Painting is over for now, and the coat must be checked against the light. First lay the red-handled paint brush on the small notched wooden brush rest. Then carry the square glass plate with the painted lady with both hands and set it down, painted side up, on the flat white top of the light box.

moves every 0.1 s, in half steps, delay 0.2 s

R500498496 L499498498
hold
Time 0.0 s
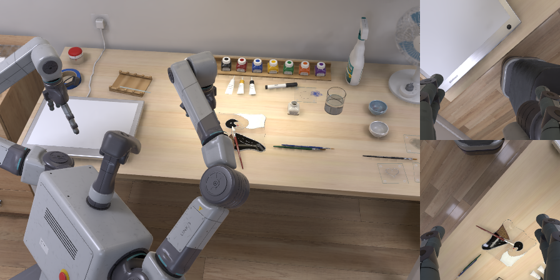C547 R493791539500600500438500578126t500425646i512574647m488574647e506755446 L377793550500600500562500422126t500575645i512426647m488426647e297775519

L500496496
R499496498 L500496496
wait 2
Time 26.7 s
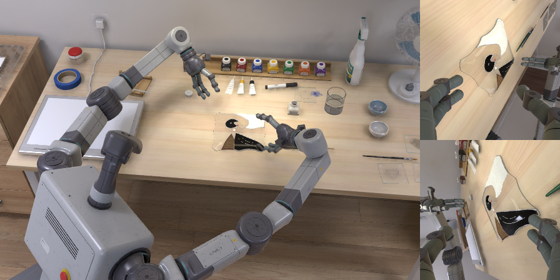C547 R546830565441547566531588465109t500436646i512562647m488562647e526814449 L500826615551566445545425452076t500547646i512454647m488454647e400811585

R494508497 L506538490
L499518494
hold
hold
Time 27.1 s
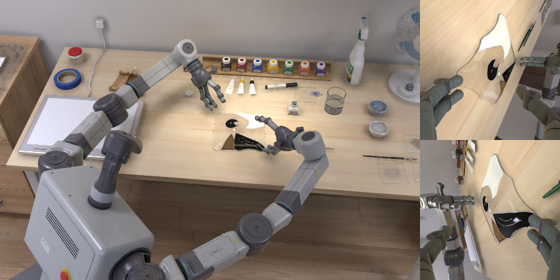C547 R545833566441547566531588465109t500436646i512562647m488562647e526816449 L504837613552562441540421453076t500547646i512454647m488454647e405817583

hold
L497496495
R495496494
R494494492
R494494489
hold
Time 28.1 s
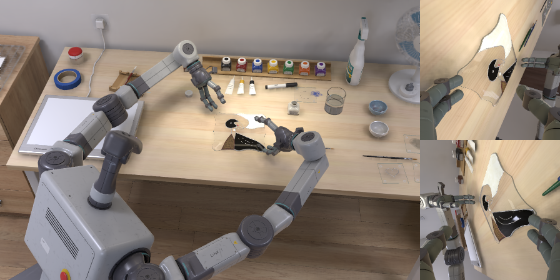C547 R545833565441547566531588465109t500436646i512562647m488562647e526816448 L504838612552562441540421453076t500547646i512454647m488454647e405818583

R495522498501500497500 L501520493
R494524501 L503524492
R494516501 L502514490
R489508501 L502506487
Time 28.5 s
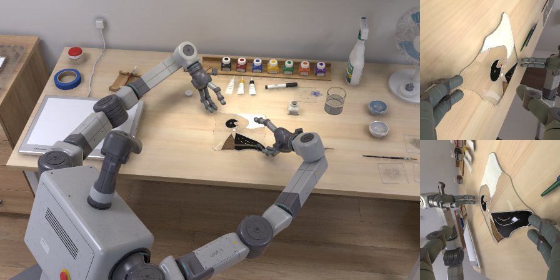C547 R544835566442547566531588465109t500436646i512562647m488562647e526817448 L504840612552561440541421454076t500547646i512454647m488454647e405819582

R488500502 L506500486
R485498506m500501500 L509500482
R488498506 L510500484
R485500510 L509500482
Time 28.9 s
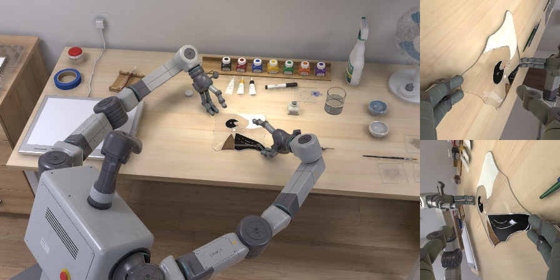C547 R543838567442547566532588465109t500436646i512562647m488562647e525818449 L505842611552561440540421454075t500547646i512454647m488454647e405820582

R483502511501500502500 L512502480
R480504513 L514504479497500499500i500503501m500502500
R478504514i500496502m500497501 L516504478i500505501m500504501
Ri500495503m500496502 Li500506501m500505501
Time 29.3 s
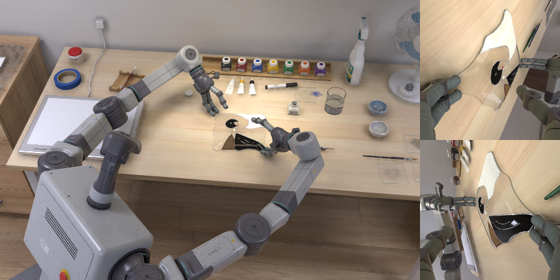C547 R542837568443549566533587463113t500436646i512566645m488566646e524817450 L506842610552563442542422453079t500547646i512451646m488451646e405820582

Ri500493503m500494502 L512506480i500508502m500507501
Ri500491504m500493503 L512506480
Ri500491503m500492503 Li500510502m500508501
Ri500490503m500491503 Lm500509501
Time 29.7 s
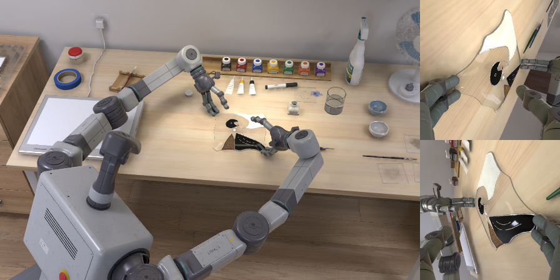C547 R542837569444551566534586462115t500436646i512568645m488567645e524816451 L506842609551564443543423453080t500547646i512449646m488450646e405820582

Ri500489503 Li500511502m500510501
Ri500489503m500490502 Li500512502m500510501
Ri500488503 Li500512502m500510501
Rm500490502 Li500513502m500511501
Ri500488504 Li500513501m500511501
Rm500490503 Li500513501m500511501
Rm500489503 Li500514501
Ri500487503 Lm500511501
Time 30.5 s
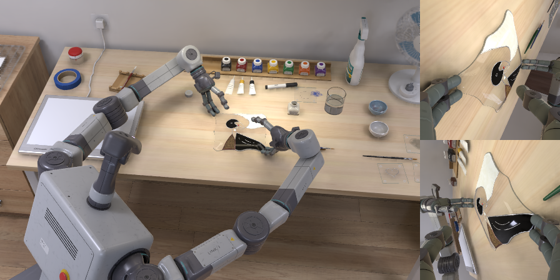C547 R543837569445552565534586461112t500436646i512565646m488565646e524816451 L506842610551564443543424452078t500547646i512451646m488452647e405820582

Li500514501
Ri500486503m500488503 Li500515501m500512500
hold
Ri500486503m500488502 Lm500512500
Rm500487502 Li500515501
Ri500485503 Lm500512500
Li500516501
Rm500487502 Li500516500
Lm500513500
Li500517500
hold
Rm500487502
Ri500485503
Li500517500
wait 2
Rm500487502 Li500518500
hold
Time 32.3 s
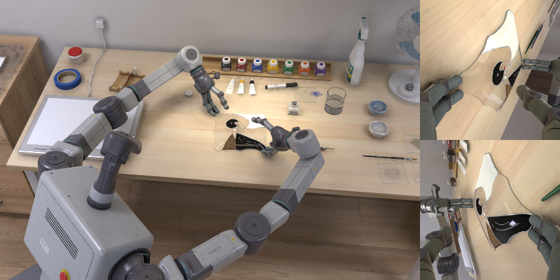C547 R543838569445552565534585461110t500436646i512563646m488563646e525816450 L506842610551565443544424453076t500547646i512453646m488454647e405820582

hold
Lm500513500
Rm500486502
Re476528528
Ri500485502 Li500519500
Re473528530
R472498512i500484503 L513496477
R472494512i500484503 L512492476
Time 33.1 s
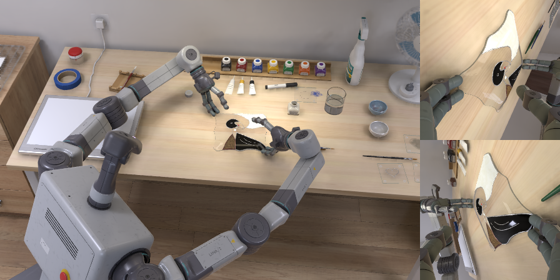C547 R543838569445552565535585461110t500436646i512563646m488563646e524818451 L506842610551565443544424453076t500547646i512454646m488454647e405820582

R472486512m500486503 L512484476
R472478510m500485503 L510476477
R471468509 L510466477
R472458508i500480504 L508458476i500521499m500514499
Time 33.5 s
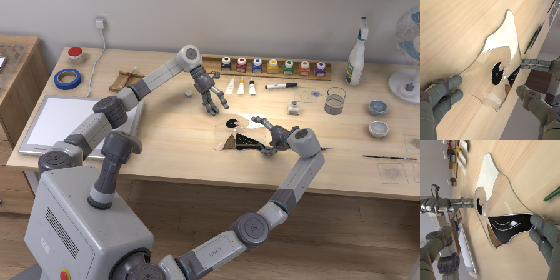C547 R543837569445552565534585460112t500436646i512566646m488566646e523818452 L506842610551565443544424453077t500547646i512452647m488453647e405820583

R466448509i500479504m500481504 L500450478
R454444511i500478504m500480504 L490446480m500515499
R428452513i500476504m500478504 L464454483i500522499
R399466514i500475504 L434466485495504494500e439512518
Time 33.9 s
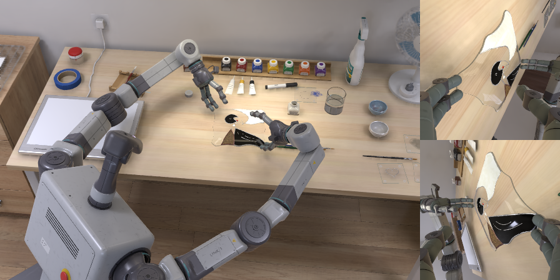C547 R541829569444552565534586461115t500436646i512568646m488568646e524816451 L505834610551564443544424453077t500547646i512452647m488453647e404817583

R381478514511498508500i500474504m500476504 L414482486i500523498
R378488516511500508500i500473503m500475503 L412490487
R377490514i500472503m500475503 L412494487m500516499
R377492514i500472503m500474503 L412496487493506495500i500523498
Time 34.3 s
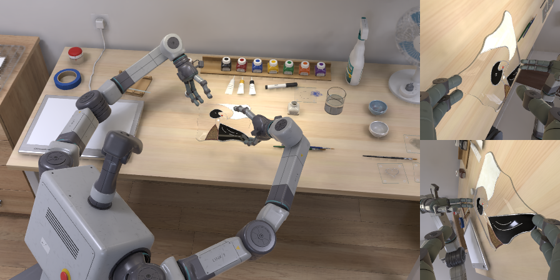C547 R524825570445552566534586461114t500436646i512568646m488567646e528818445 L488829611551565443544424452077t500547646i512452647m488453647e389817587

R377492514509498509500i500472503m500474503 L412496487i500524498
R377494514 L412496487494506492500
R375494515i500472503 L411496485494506492500
R375492515511498508500m500475503 L412496487i500525498m500517499
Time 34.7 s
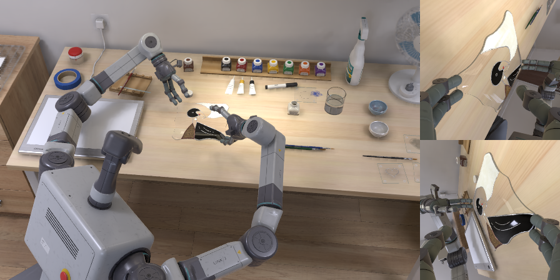C547 R503825571446552566534585460112t500436646i512565646m488565646e529821442 L467829613550565443544424452077t500547646i512452647m488453646e370820588

R375492515i500472503m500474503 L412496487493506495500
R377492514511500508500 L412496487i500525497
R374494514i500472503m500474503 L410496488492506493500i500526497
R377490514i500471503 L412496487492506493500
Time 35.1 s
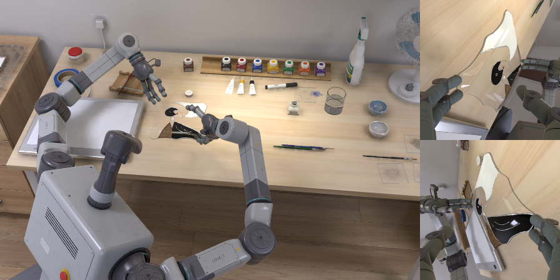C547 R481825573446552566534585460111t500436646i512564646m488564646e528821444 L445829614550565443543424451077t500547646i512452647m488453646e352818586

R377492514m500474503 L412498487m500517499
R372492515512500510500m500473503 L410498488i500526498
R375492515 L413496489492506493500
R375490515i500471503 L410496488i500527498m500518500
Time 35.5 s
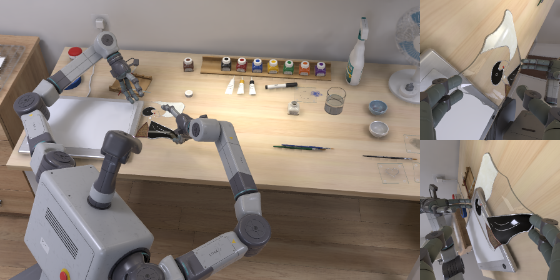C547 R459826574447553566534585459111t500436646i512564646m488564646e525818449 L424829615549565442543424451077t500547646i512452646m488453646e336813580

R377490514 L410498488492506493500
R374492514512500510500m500473503 L412498487
R379492514i500471503m500473503 L414498486492506493500i500528497
R377492514i500470503 L412498487e474482475
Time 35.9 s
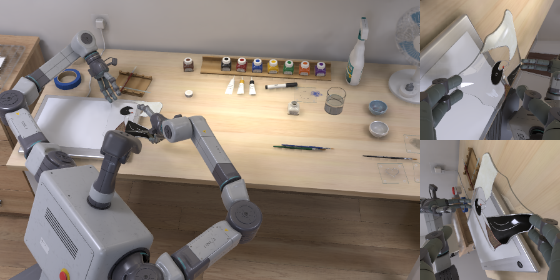C547 R438826575448553567533585459110t500436646i512564646m488564646e520813458 L402829617549565442542424451077t500547646i512452646m488453646e323803572

R378490516 L413498489492506493500i500529497m500519499e481488481
R378490516512500510500m500472503 L413498489e485486483
R379492515 L415500488492506493500i500530497e488488486
R381492514 L417498487m500520499e490494489
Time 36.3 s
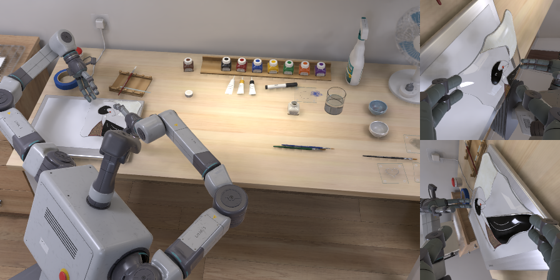C547 R416826576448553567533585459110t500436646i512564646m488564646e510806467 L381829619548565441542424450077t500547646i512452646m488453646e316796566

R401500513 L434506485e497496495
R422506516 L453514484i500531497e501494497
R442512514i500469503 L473520483
R457512513 L486520482
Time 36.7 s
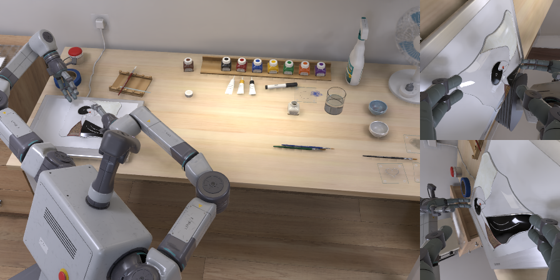C547 R397827577449553567533585459110t500436646i512564646m488564647e499801475 L362830620548565441542424450077t500547646i512452646m488453646e313792561

R466512513 L497520481m500521499
R472510512 L504518482i500532496
R477504512m500471503 L509512482
R480504513m500472502 L512510480
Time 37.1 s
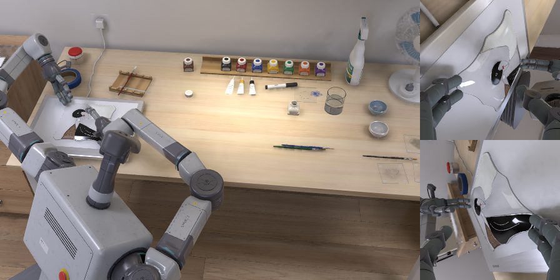C547 R391832578449553567533585458110t500436646i512564646m488564647e494802478 L357835620548565441542424449077t500547646i512452646m488453646e312790560

Ri500470502 L512508480i500533496
hold
Ri500473502m500476502 Lm500522499
Ri500474502m500477502 Li500534496
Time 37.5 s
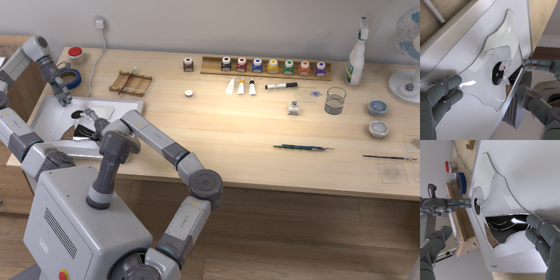C547 R391833577449554567534584458106t500436646i512560647m488560647e493802479 L356837620547566441542425449077t500547646i512452646m488453646e312791561

Ri500475502m500478502
R487498509i500476502e498518501 L514498484
R493496504m500479502 L508498489
R498496496i500477502m500480502 L500496496e521500523
R503494489i500479503m500482502 L496494502e534478525
R507484483i500482502m500485502 L490486503i500523496m500511499e540460524
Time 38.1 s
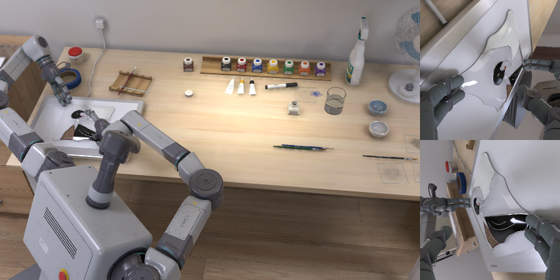C547 R391833577449553567533585459105t500436646i512558647m488558647e494802478 L355837621547565441541424450072t500547646i512457647m488458647e313791561

R508474476i500486501m500489501 L484474499i500516497m500503500e545446522
R503458467i500493500m500498500 L476456492500502500500i500508499m500489501e539442509
R499444460i500513499m500514498 L471442488507500505500i500482503m500483501e520450492
R495434460i500520498m500518498 L471434483511500508500i500475503m500484500e504456478
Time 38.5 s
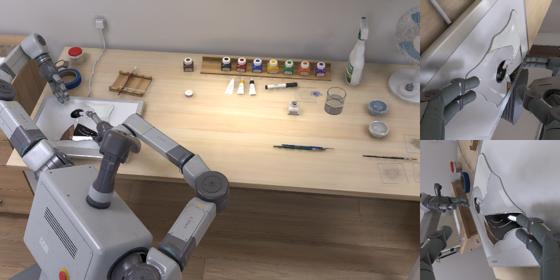C547 R393831573447549569531587462090t500436646i512543650m488544650e498801476 L353834623548562438539422452053t500547646i512480644m488473646e319781564

R493432461i500518497m500515497 L470432482514500509500i500477502e500456473
R493438465 L471438483513500511500i500486500
R496448471m500504499 L475448486512500510500
R499468480 L486466489508502507500
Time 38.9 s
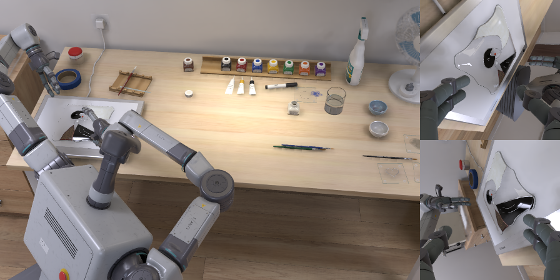C547 R392819566446547570530588463105t500436646i512558648m488559648e502795473 L347822620545569443543427446072t500547646i512461647m488456647e321768558

R499484489i500501500
hold
hold
hold
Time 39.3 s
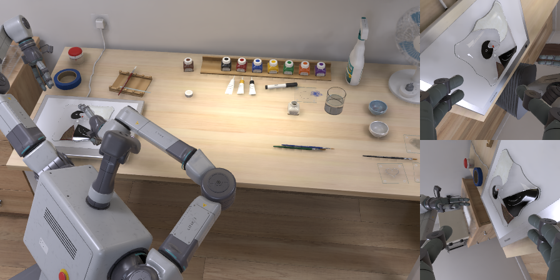C547 R392812562446547570529588463109t500436646i512562647m488563647e503792471 L343815619541574447546433442075t500547646i512454647m488454646e321763554

R498496496
hold
R501496497
L499496498
hold
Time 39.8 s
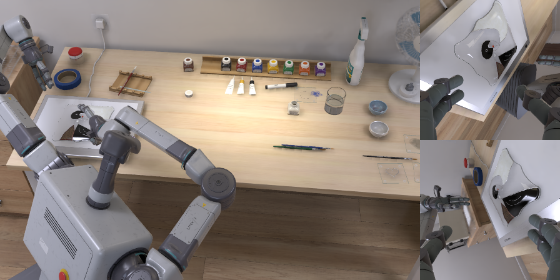C547 R391812562446547570530588463110t500436646i512563647m488563647e502792471 L343815619541574447546433442076t500547646i512454647m488454646e321763554

hold
hold
hold
hold
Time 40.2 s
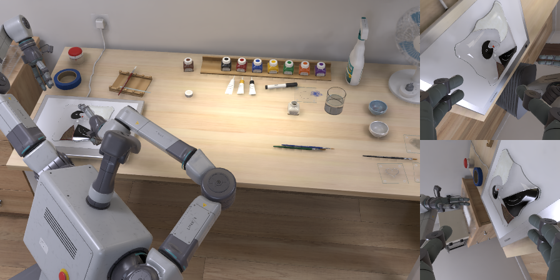C547 R392812562446547570530588463110t500436646i512563647m488563647e503792471 L343815619541574447546433442076t500547646i512454647m488454646e321763554

hold
hold
hold
hold
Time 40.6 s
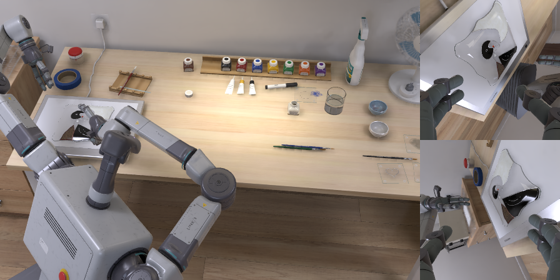C547 R392812562446547570529588463110t500436646i512563647m488563647e503792471 L343815619541574447546433442076t500547646i512454647m488454646e321763554

done
